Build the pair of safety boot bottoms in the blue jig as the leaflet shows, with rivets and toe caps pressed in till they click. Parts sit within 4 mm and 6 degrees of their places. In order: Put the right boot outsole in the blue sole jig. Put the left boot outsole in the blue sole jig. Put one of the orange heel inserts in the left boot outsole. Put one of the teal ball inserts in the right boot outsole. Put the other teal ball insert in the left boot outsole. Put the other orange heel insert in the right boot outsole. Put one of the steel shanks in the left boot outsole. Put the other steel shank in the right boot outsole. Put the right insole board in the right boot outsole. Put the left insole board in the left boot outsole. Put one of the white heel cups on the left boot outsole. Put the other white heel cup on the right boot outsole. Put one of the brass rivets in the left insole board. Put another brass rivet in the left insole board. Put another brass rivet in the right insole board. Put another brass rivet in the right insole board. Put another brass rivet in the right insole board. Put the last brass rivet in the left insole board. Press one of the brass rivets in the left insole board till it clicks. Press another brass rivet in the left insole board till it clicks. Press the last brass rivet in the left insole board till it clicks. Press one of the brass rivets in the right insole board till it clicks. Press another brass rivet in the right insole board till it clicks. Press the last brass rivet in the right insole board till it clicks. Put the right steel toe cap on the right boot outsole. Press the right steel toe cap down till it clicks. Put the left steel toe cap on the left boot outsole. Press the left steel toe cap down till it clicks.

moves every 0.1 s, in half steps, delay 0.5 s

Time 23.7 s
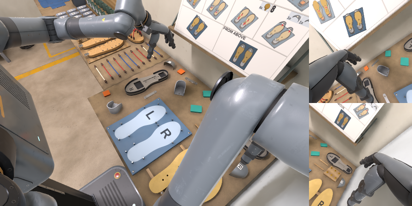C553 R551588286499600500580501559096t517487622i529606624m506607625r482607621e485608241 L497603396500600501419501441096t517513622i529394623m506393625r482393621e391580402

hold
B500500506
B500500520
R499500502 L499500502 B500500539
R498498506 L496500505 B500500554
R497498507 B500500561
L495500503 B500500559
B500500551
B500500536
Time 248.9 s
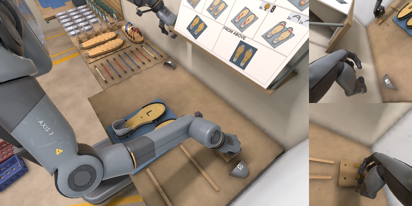C553 R554664311499600500600501506002t517532608i525556609m506544567r487541560e450593275 L511619448516598516421503561012t517474607i526434609m506456575r487460566e401546470

R411452504500488500500
R405458503500486500500
R403468505500486502500
R399482507500486502500
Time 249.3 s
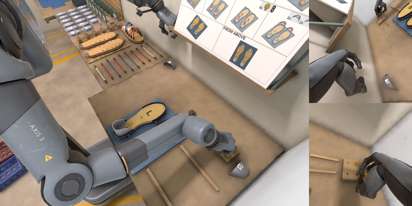C553 R546659311499600500600501510002t517532608i525556609m506545567r487541560e445592271 L511619448516598515421503561012t517474607i526434609m506456575r487460566e401546470

R397494507500486500500
R397506505500486500500
R399518505502486502500
R403532505502486502500
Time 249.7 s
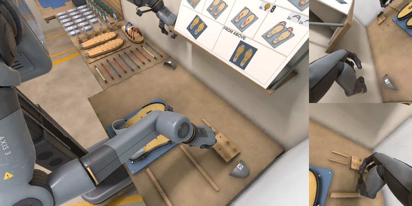C553 R529650312500600500598500518002t517532608i525556609m506545567r487541560e431587259 L511619448516598515421503561012t517474607i526434609m506456575r487460566e401546470

R409542506500486500500e436478501
R415546505500488500500
R425544504500490502500
R445532502500492502500
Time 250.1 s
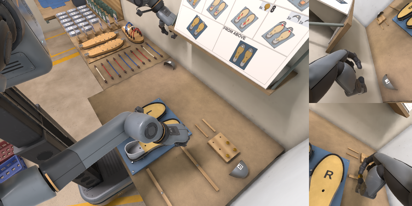C553 R507648313500600499596500528002t517532608i525556609m506545567r487541560e414581253 L511619448516598515421503561012t517474607i526434609m506456575r487460566e401546470

R466520502
R486510500
R496504500
R500500500
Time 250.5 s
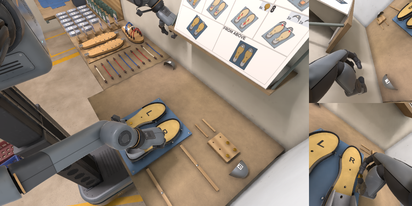C553 R487656315500600500593500538002t517532608i525556609m506545567r487541560e399576254 L511619448516598516421503561012t517474607i526434609m506456575r487460566e401546470

hold
hold
hold
hold
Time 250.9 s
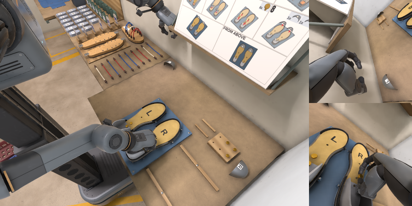C553 R478661315499600499591501541002t517532608i525556609m506545567r487541560e393575256 L511619448516598516421503561012t517474607i526434609m506456575r487460566e401546470

R502504502500498500500t501504498
R502506502
R500508500
R500508500
R500506500
R500504500
R500504500
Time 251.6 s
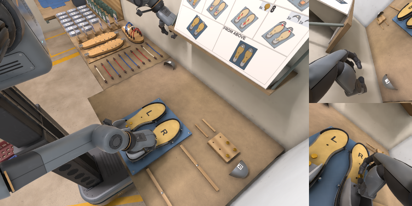C553 R478661315499600499591501541001t517532608i525556609m506545567r487541560e393575255 L511619448516598516421503561012t517474607i526434609m506456575r487460566e401546470

R500504500
R500504500
R500504500
hold
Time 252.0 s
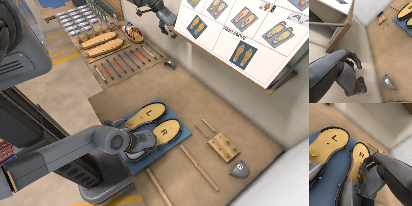C553 R478663315499600499591501542001t517533607i525557609m506545567r487541560e394576256 L511619448516598516421503561012t517474607i526434609m506456575r487460566e401546470

hold
Rt501502499
Rt500501500i500499500
Rt500499500i500501500
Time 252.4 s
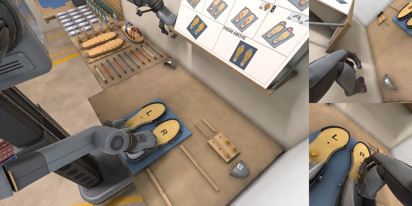C553 R478664316499600499591501542001t517533607i525557609m506545567r487541560e394577256 L511619448516598516421503561012t517474607i526434609m506456575r487460566e401546470

Rt500499500
Rt500498500i500502500
Rt500497500i500503500
Rt500497500
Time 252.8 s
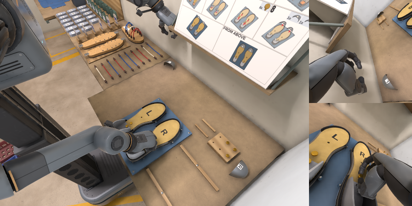C553 R478664316499600499591501542001t517533607i525557609m506545567r487541560e394577257 L511619448516598516421503561012t517474607i526434609m506456575r487460566e401546470

Rt500497501
Rt500497501
hold
hold
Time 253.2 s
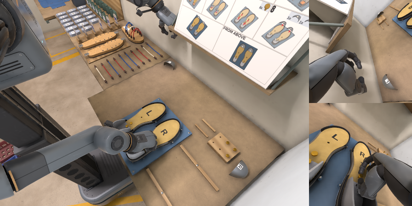C553 R478664316499600499591501542003t517532607i525558609m506545567r487541560e394577257 L511619448516598516421503561012t517474607i526434609m506456575r487460566e401546470

R500488500t500496501i500501500
R502474498
R519454494502502498500t500500501i500503500m500500503r500499502
R537442492502504498500t500503500m500499505r500499504
R564452487500508500500m500500505r500499505
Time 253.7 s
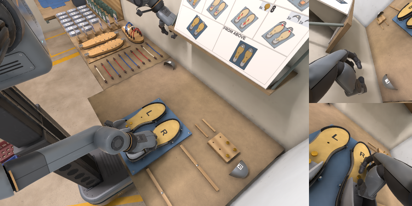C553 R478664316499600499591501542007t517529607i525561609m506545567r487541560e394577256 L511619448516598515421503561012t517474607i526434609m506456575r487460566e401546470

R586470484500512502500m500500505r500500504
R599482481500512500500r500500503
R599488479500512500500e575516494
R599492479498514500500m500500501e577516499
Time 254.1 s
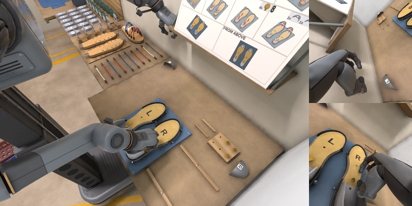C553 R481657315500600500591500541010t517527608i525563609m506544568r487541561e394574254 L511619448516598515421503561012t517474607i526434609m506456575r487460566e401546470

R597496479498514500500e572520508
R597502479500512498500e569522516
R597508481500512498500
R597512481500512500500
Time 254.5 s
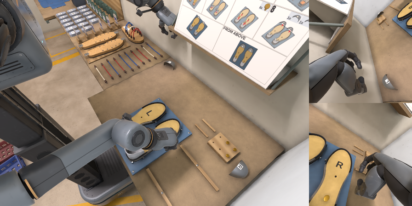C553 R500651311499600500594500533008t517529607i525564609m506544574r487540566e407576251 L511619448516598516421503561012t517474607i526434609m506456575r487460566e401546470

R597514481500512500500
R595520480500512498500
R593524480498512498500
R587524482498512500500
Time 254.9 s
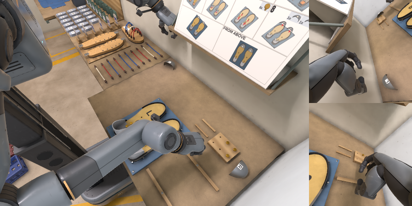C553 R522651306500600500597500523008t517529607i525564609m506544575r487540566e423580252 L511619448516598516421503561012t517474607i526434609m506456575r487460566e401546470

R576522484500512498500
R555516490500508498500
R531510493
R512506497
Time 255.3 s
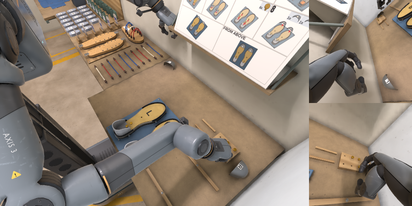C553 R543655301499600500599501514008t517529607i525564609m506544575r487540566e439584258 L511619448516598516421503561012t517474607i526434609m506456575r487460566e401546470

hold
R498500500500502500500
hold
hold
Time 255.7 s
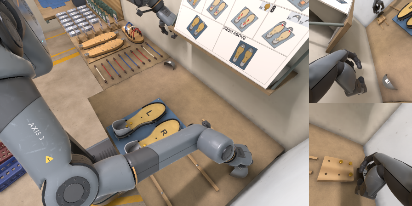C553 R557658299499600500600501507008t517529607i525564609m506544575r487540566e451586267 L511619448516598516420503561012t517474607i526434609m506456575r487460566e401546470

R501506510
R502516520
R501528524498500498500
R502536522
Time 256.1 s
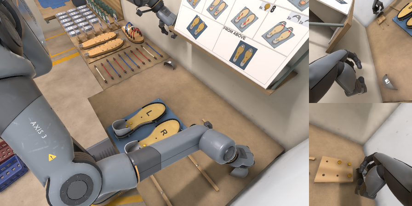C553 R559659298499600500600501506008t517529607i525564609m506544575r487540566e453586268 L511619448516598516421503561012t517474607i526434609m506456575r487460566e401546470

R501534512
R500524504
R498514500
hold
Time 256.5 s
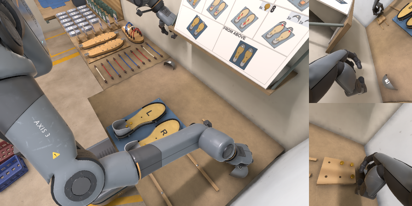C553 R559662301500600500600500506008t517529607i525564609m506544575r487540566e453588270 L511619448516598516421503561012t517474607i526434609m506456575r487460566e401546470

hold
hold
Rt500502500i500497500
Rt500504500i499495500
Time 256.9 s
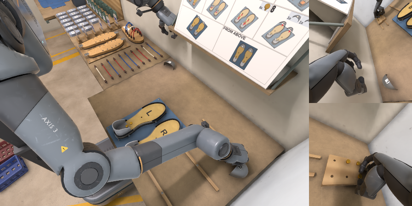C553 R559668303500600499600500506008t517529607i525564609m506544575r487540566e454590275 L511619448516598516421503561012t517474607i526434609m506456575r487460566e401546470

hold
Ri499495500
Rt500502500i499495500
Rt500498500i500499500
Rt501501499i500498498m500500498r500500499
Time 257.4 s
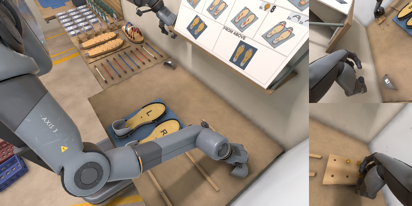C553 R559668303500600499600500506006t517530607i525562609m506544575r487540566e454591275 L511619448516598516421503561012t517474607i526434609m506456575r487460566e401546470

Ri500499498m500500497r500500497
R500500500t501504499i500497499
R500492500m500500497r500500497
R500482500m500500497r500500497
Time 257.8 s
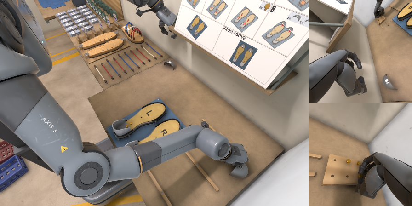C553 R559668303500600499600500506001t517533608i525557609m506544575r487540566e454591275 L511619448516598516421503561012t517474607i526434609m506456575r487460566e401546470

R500478500m500500497
R500480500t500502500m500500497r500501498
R500488498m500500499
Rt500502499r500501500
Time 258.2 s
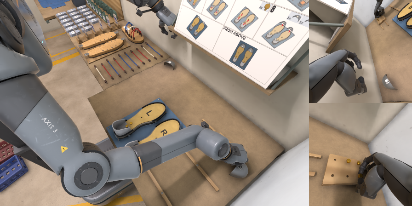C553 R559668303500600499600500506001t517533607i525557609m506544572r487540564e454591275 L511619448516598516421503561012t517474607i526434609m506456575r487460566e401546470

Ri500498499
hold
R500496500
R498486500
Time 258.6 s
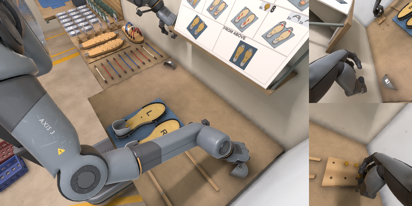C553 R559664303500600499600500506001t517533608i525557609m506544568r487541561e454590273 L511619448516598516421503561012t517474607i526434609m506456575r487460566e401546470

R490474501500498500500
R463466504500494500500
R433464507500490502500e451482448
R413468508500488502500e438478443
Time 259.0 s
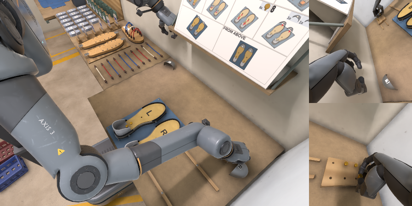C553 R559664303500600499600500506001t517533607i525557609m506544568r487542561e454590273 L511619448516598516421503561012t517474607i526434609m506456575r487460566e401546470

R402472509502488500500e430480446
R396478510502486500500
R396482510500486502500
R396484510500486502500
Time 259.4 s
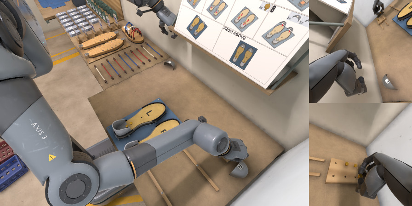C553 R554658304500600499600500509001t517533607i525557609m506544568r487542561e450588269 L511619448516598515420503561012t517474607i526434609m506456575r487460566e401546470

R396490510500486502500t501503499i500497499
R396496510502484502500m500500499r500500499
R394500512502484500500
R394504510500486500500
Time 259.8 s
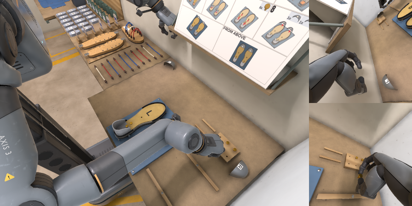C553 R532652306500600500598500519001t517533607i525557609m506544568r487542561e435584257 L511619448516598515421503561012t517474607i526434609m506456575r487460566e401546470

R396508510500486502500
R398512511500486502500
R400516511500486502500
R411524508500488500500
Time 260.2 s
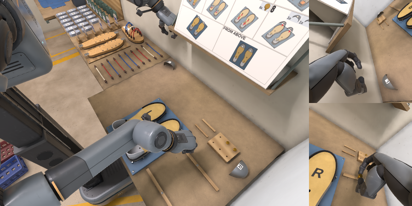C553 R510650308500600500595500530001t517533607i525557609m506544568r487542560e419578251 L511619448516598515421503561012t517474607i526434609m506456575r487460566e401546470

R423532507502490500500
R451534505502492502500
R482528502m500500501
R498518500r500500501
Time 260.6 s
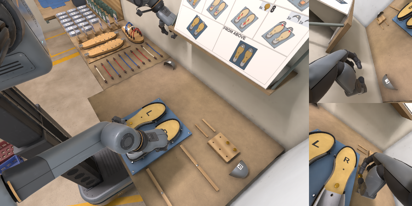C553 R486652311499600499592501540001t517533607i525557609m506544567r487542560e401572249 L511619448516598515421503561012t517474607i526434609m506456575r487460566e401546470

hold
hold
hold
hold
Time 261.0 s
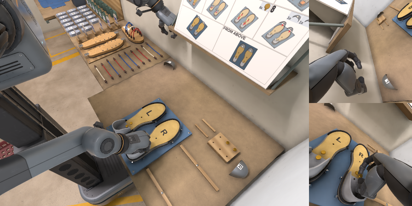C553 R472658312499600500589501547001t517533607i525557609m506544567r487542560e390569252 L510619448516598515421503561012t517474607i526434609m506456575r487460566e401546470

R500502502
R502506502500502498500
R502510502
R500510502
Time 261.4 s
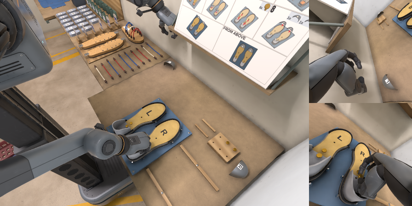C553 R473660312499600500588501547001t517533607i525557609m506544568r487542561e390570253 L511619448516598516421503561012t517474607i526434609m506456575r487460566e401546470

R500508500e504502500
R500504500e504500498
R500504500e502502500
R500504500e500504502
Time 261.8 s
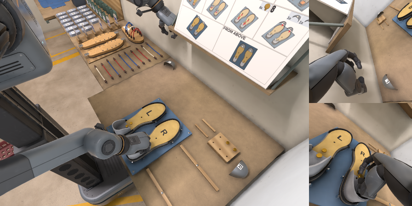C553 R473661313499600500589500546001t517533607i525557609m506544568r487542561e389570254 L511619448516598516421503561012t517474607i526434609m506456575r487460566e401546470

R500504500e500502502
R498504500e500502502
Re500502502
hold
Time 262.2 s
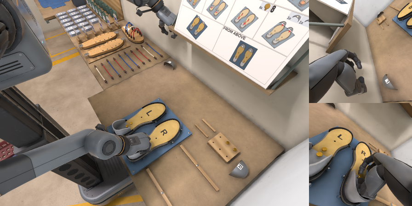C553 R473662313500600500589500546001t517533607i525557609m506544568r487542561e390571254 L511619448516598516421503561012t517474607i526434609m506456575r487460566e401546470

hold
hold
hold
Rt501502500i500498499
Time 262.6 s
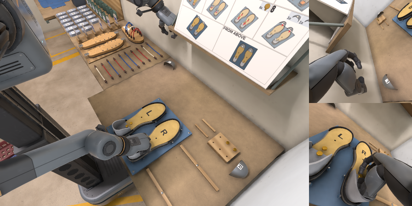C553 R473663313500600500589500546001t517533607i525557609m506544568r487542561e389572255 L511619448516598516421503561012t517474607i526434609m506456575r487460566e401546470

Rt500501500i500499500
Rt500499500i500501500
hold
Rt500498500i500502500
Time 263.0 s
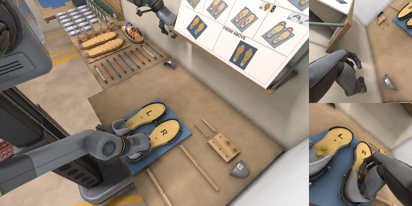C553 R472663313500600500589500546001t517533607i525557609m506544568r487542561e389572255 L511619448516598516421503561012t517474607i526434609m506456575r487460566e401546470

R502500500t500497500i500503500
Ri500503500
Ri500503500
R500500500
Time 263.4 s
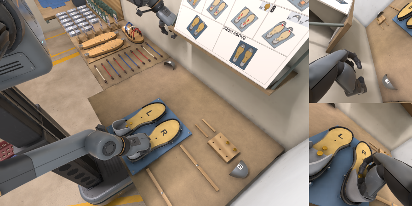C553 R472663313500600500589500546002t517532608i525557609m506544568r487542561e389572255 L511619448516598516421503561012t517474607i526434609m506456575r487460566e401546470

Ri500503501
R502498502
R502496502i500503501
hold
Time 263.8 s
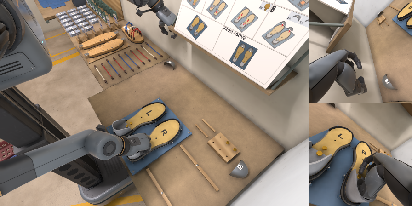C553 R473663313500600500589500546006t517529608i525559609m506544568r487542561e390572255 L511619448516598516421503561012t517474607i526434609m506456575r487460566e401546470

R502498500
Ri500502501
hold
hold
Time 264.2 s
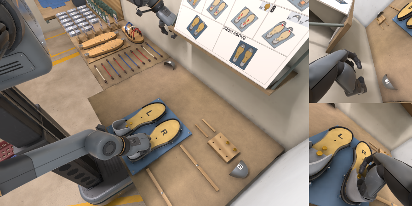C553 R473663313500600500589500546007t517529608i525560609m506544568r487542561e389572255 L511619448516598516421503561012t517474607i526434609m506456575r487460566e401546470

hold
hold
R502488500t500498500i500504501
R504474500
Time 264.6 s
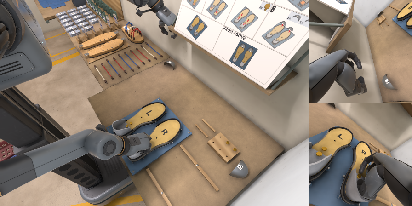C553 R473663313500600500589500546007t517529608i525561609m506544568r487542561e390572254 L511619448516598516421503561012t517474607i526434609m506456575r487460566e401546470

R516458500498504500500t500499500i500502500m500500501r500500501
R536446500498506500500t501501500i500500499m500500504r500499503
R561454499500508500500m500500505r500499504
R585470499500510500500m500500505r500499504
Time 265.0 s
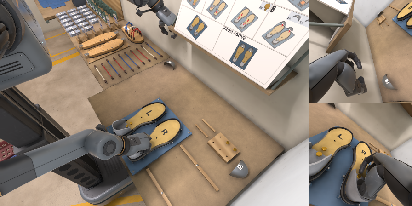C553 R473662313500600500589500546007t517529608i525562609m506544568r487542561e390572254 L511619448516598516421503561012t517474607i526434609m506456575r487460566e401546470

R597484499500512502500t500501500e579530493
R599490497500514500500r500500502e581530499
R597494497500514500500e576532508
R595496499500512500500e573532514
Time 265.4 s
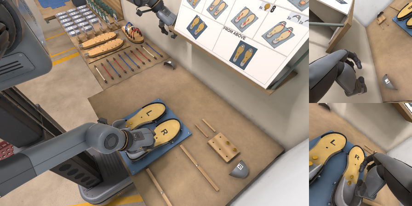C553 R479653313500600499590500543010t517528608i526564609m506544571r487541563e392569252 L510619448516598516421503561012t517474607i526434609m506456575r487460566e401546470

R595500501500512498500e572532520
R597504499500514498500
R597508497500514500500
R597510499500512500500
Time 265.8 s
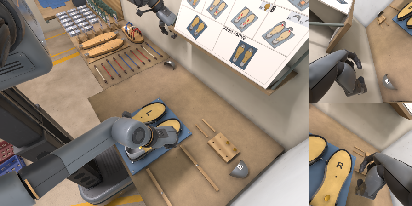C553 R500649312499600500594501534009t517529608i526564609m506544574r487540566e408575250 L511619448516598516420503561012t517474607i526434609m506456575r487460566e401546470

R597514499498512498500
R595518499498512498500
R593522498500512500500
R591524500500512500500
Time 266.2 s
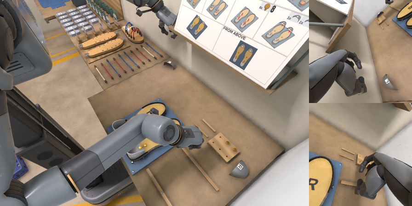C553 R521650312499600500597501525009t517529608i526564609m506544574r487540567e424582254 L511619448516598516421503561012t517474607i526434609m506456575r487460566e401546470

R587524500500512498500
R575522498500510498500
R552516500500506498500
R530508499498504498500
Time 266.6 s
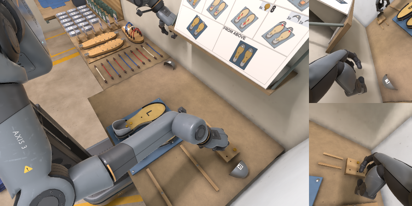C553 R540653311499600499599501517009t517529608i526564609m506544574r487540567e440587262 L511619448516598516421503561012t517474607i526434609m506456575r487460566e401546470

R512504499
R502500500
hold
hold
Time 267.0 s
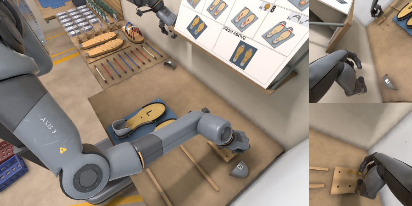C553 R560659311499600500600501507009t517529608i526564609m506544574r487540567e455590274 L511619448516598516420503561012t517474607i526434609m506456575r487460566e401546470

R499508510
R498516522
R497526528502500500500
R497532526
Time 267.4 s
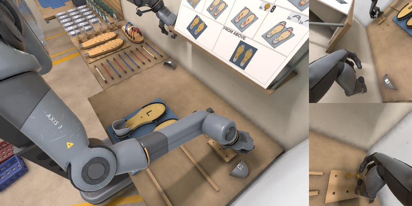C553 R563659311500600499600500506009t517529608i526564609m506544574r487540567e458590277 L511619448516598516421503561012t517474607i526434609m506456575r487460566e401546470

R498534516
R500526504
R498516500
hold
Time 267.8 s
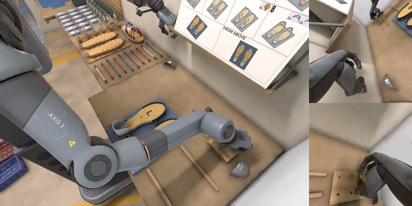C553 R563662314500600499600500506009t517529608i526564609m506544574r487540567e458591279 L511619448516598516421503561012t517474607i526434609m506456575r487460566e401546470

hold
hold
Rt500502500i500497500
Rt500504500i499495500
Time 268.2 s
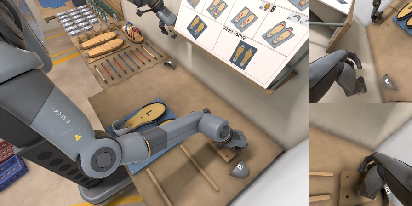C553 R562668317499600500600501506009t517529608i526564609m506544574r487540567e459592283 L511619448516598516421503561012t517474607i526434609m506456575r487460566e401546470

hold
Ri499495500
Rt500502500i499495500
Rt500498500i500499500
Rt500500499i500499499m500500499r500500499
